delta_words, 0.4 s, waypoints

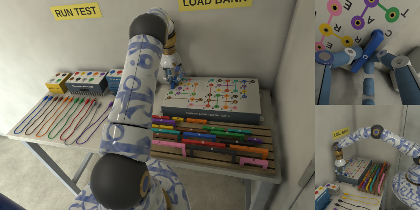R -26 580 791, -1 100 -2, -97 -1 23, 10, tips 0 -17 145, 5 8 146, -9 8 144. Base. Camera 645, -12 67 73, 99 17 0

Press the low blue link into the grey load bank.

R right 1 up 6 tipaway 0 open 6t500496500i503501499m498501499 B500500500
